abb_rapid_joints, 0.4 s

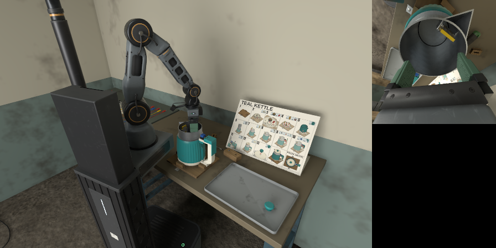R joints 39 5 143 0 32 -160, 271 -172 228, 0 0 -100, 86 51 0, 93. Torso joints 590. Base. Camera -554 -617 736, 76 45 -47, 48 -87 -6
MoveAbsJ [39.1,5.1,143.0,-0.2,31.7,-159.9], vmax, fine, tool0;
g_MoveTo 93.5;
Set_torso [590.0];
Set_base [0.0,0.0,0.0];

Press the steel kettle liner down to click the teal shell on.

MoveAbsJ [39.4,6.9,142.9,0.7,30.5,-161.0], vmax, fine, tool0;
Set_torso [588.9];
